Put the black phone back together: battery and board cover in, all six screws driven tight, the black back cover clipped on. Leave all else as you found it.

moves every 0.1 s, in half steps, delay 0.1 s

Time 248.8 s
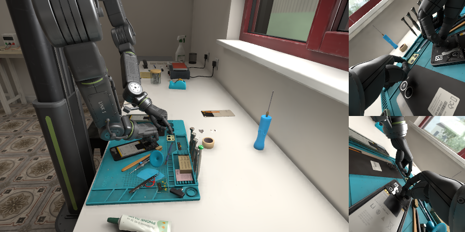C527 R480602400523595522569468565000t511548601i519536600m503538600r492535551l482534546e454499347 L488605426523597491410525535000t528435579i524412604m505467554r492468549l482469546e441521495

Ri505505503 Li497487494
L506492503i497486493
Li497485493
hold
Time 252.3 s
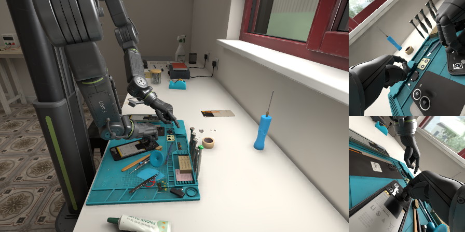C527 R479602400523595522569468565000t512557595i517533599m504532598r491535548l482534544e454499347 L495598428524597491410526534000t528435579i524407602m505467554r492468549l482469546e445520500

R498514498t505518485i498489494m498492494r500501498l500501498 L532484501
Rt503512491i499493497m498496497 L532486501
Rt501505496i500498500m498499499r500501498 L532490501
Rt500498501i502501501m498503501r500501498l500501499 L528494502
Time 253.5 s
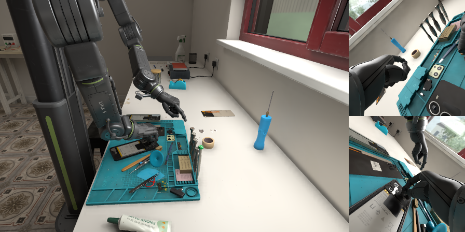C527 R480602400523595522569468565000t511549601i519535599m503538600r492535549l482534545e454499347 L500590429524597491410526534000t528435579i524408602m505467554r492468549l482469546e447519506

Rt499496501i503504503m500502502r500500501l500500501 L491462521
R498514502t502514491i500497501m499494498 L496472515
Rt505527476i498490497m499487493 L498484510
Rt506528472i497489495m497484490r500500498l500500499
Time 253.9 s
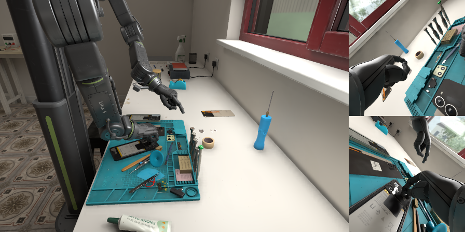C527 R480602400523595522569468565000t514551600i518534599m505537600r492535550l482534546e454499347 L498584432524597491410526534000t528435579i524408602m505467554r492468549l482469546e448518512

Ri497489495m497486491l500501498
Rt506523478i497487493m498490493 L500500500
Rt506522480i497487493r500501498l500501498
R498514498
Rt505519484i498490494m498494495r500501498l500501498
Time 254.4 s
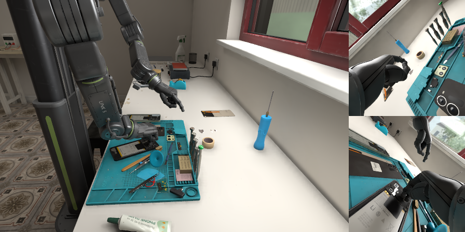C527 R479602400523595522569469565000t512555596i517533600m504531597r492536547l481535543e454499347 L498584433524597491410526534000t528435579i524408602m505467554r492468549l482469546e448518512

Rt503514491i500493496m498497498r500501498
Rt501507497i501496498m498500500
Rt500501502i503500500m499504502r499501498l500501499
Rt499492505i505504501m499508504l500501499
Rt499485507i506507502m498511505l500500499
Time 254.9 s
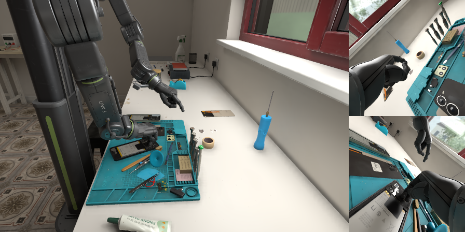C527 R479602400523595522569469565000t511555598i517534599m504532598r491537545l481536541e454499347 L498584433524597491410526534000t528435579i524408602m505467554r492468549l482469546e448518512

Rt498485506i505507503m498509504r500499502l501498502
Rt498488505i504506503r500499504l501498503
R498512502t499495501i503504503m499505503r500499505l501498504 L496504499
Rt502513492i500497501m499496499r500499503l501499503 L488514496
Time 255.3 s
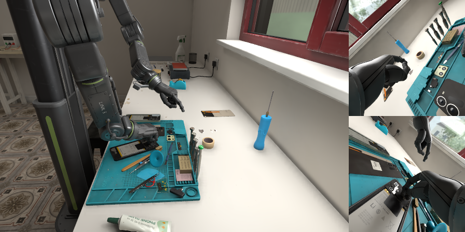C527 R480602400523595522569469565000t512550601i519536598m504536598r491536548l482535543e454499347 L498584433524597491410525534000t528435579i524408602m505467554r492468549l482469546e448518512

Rt505526477i498490497m498489494 L478528488
R498514502t506528474i497488496m497486492r500500499l500500499 L464544482
Rt504525476m497488493r500501498 L453554476
Rt505522479i497487494m498490494 L446562471
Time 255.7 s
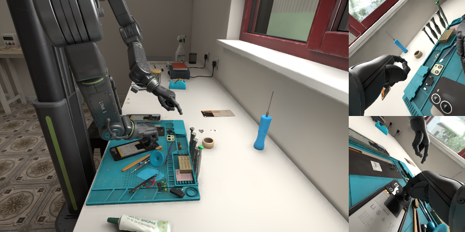C527 R479602400523595522569468565000t513556596i517534598m504532597r491535549l482534545e454499347 L495588431524597491410526534000t528435579i524408602m505467554r492468549l482469546e445520508

Rt506522479r500501498l500501499 L450564472
R498514498t507522479 L459560477
Rt506522480 L472554485
Rt505519485i499490494m498494495r500501498l500501498 L487546492
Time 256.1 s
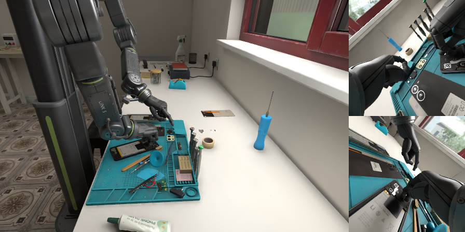C527 R479602400523595522569469565000t512556596i517533599m504531597r491536547l481535543e454499347 L487598427524597491410526534000t528435579i524408602m505467554r492468549l482469546e440521500

Rt503513492i500493496m498497497 L496540497500500500500
R500514500t501507498i501496497m498500499r500501498 L504534501
Rt500500502i503500499m498505502r500501498l500501499 L508526501
Rt499491505i505504501m498508504l500501499 L510518500
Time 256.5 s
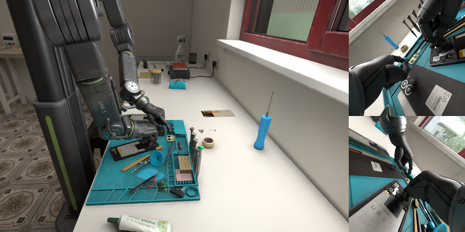C527 R479602400523595522569469565000t511556598i516533598m503530596r492537545l481536541e454499347 L486605427524597491410526534000t528435579i524408602m505467554r492468549l482469546e439521495

Rt498484507i506507503m497511505r500501500 L510508500
R498512502t498485505i505506503r500499502l501499502 L510500502
R498512502t498488504r500499504l501498503 L508494501
Rt500503498i502500502m498500502r500498504l501498504 L506490503
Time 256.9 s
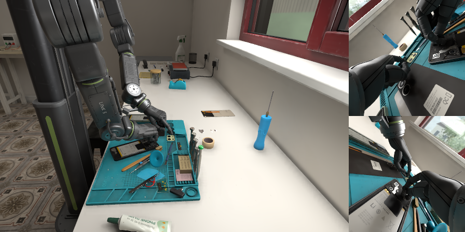C527 R480602400523595522569469565000t511551600i519536597m504536597r492537546l481536542e454500347 L488606426524597491410526534000t528435579i524408602m505467554r492468549l482469546e440521493

R497514504t503520487i500493499m498493497 L506486503
Rt507529473i497488496m497487493 L508484503
Rt507526475i498488495m497488493r500501499l500500499 L510484502
Rt507522478i498488495m497489493r500501498 L512484500
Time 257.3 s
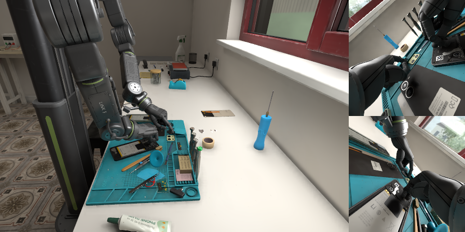C527 R480602400523595522569468565000t512557596i517533597m504533597r492535549l482534545e454500347 L489604427524597491410526534000t528435579i524408602m505467554r492468549l482469546e441521495

Rt506521480i498488495m498490494 L512486500
R496514497l500501499
Rt506521480i497489495
L502498500
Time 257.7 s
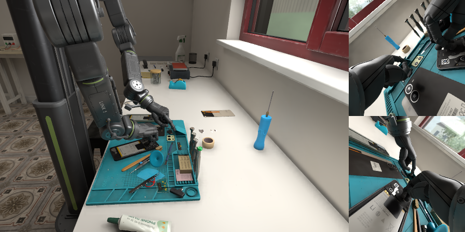C527 R480602400523595522569469565000t512557596i517533598m504531598r492536548l481535543e454499347 L490602427524597491410526534000t528435579i524408602m505467554r492468549l482469546e441521497

R498514500t505517484i498491497m497493495r500501498l500501499
Rt503510490i500495499m497496497l500501498
Rt501504495i501499501m498500499
Rt500497501i502502502m498505502r499501498
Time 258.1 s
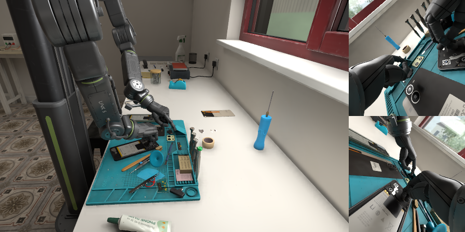C527 R479602400523595522569469565000t513555595i517532600m503530597r492537546l481536542e454499347 L490602427524597491410526534000t528435579i524408602m505467554r492468549l482469546e441521497

R498514500t498490506i504506503m498509504l500501499
R496514501t496484509i505510504m497511505l500500499
Rm497508504r500499502l501499502
Rr500499503l501498503 Li501499500
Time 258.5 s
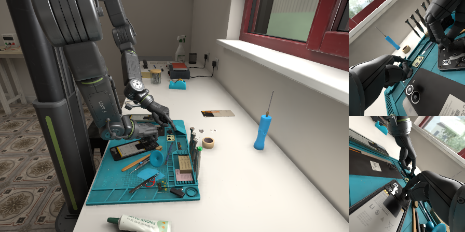C527 R480602400523595522569469565000t511551598i518533599m503538600r491537545l481537540e454499347 L491602427524597491410526534000t528435579i524408602m505467554r492468549l482469546e441521497

Rr500499504l501498504 L506492503
Rt498490505r500499503 L511484506
Rr500499502l501499502 L517476507
R497514504i505509504m499503501r500499502 L521474505e520494517
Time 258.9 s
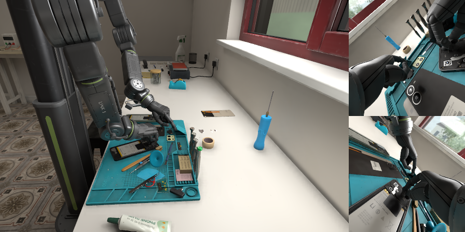C527 R480602400523595522569468565000t511549601i518534599m503539600r491535549l482534544e454499347 L492601427524597491410526534000t528435579i525407602m505467554r492468549l482469546e442521499

L524476504e520494513
Rl500500501 L526478504i499500500
Rt500504497i503502503m499497499 L530482503
Rt503520484i500495499m499489495 L532484503
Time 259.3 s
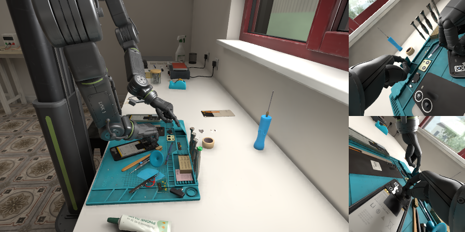C527 R480602400523595522569468565000t511549601i518535598m503539600r491535551l482534546e454499347 L495597427524597491410526534000t528435579i524407602m505467554r492468549l482469546e445520501

Rt507529470i498490496m499484490r500501498l500500499 L532488503
Rt507525475i498489495m498485491l500501498 L530490503
Rt506521480i498489495m498488493 L524494502
Rt506520482i498489495r500501498l500501498 L516498501
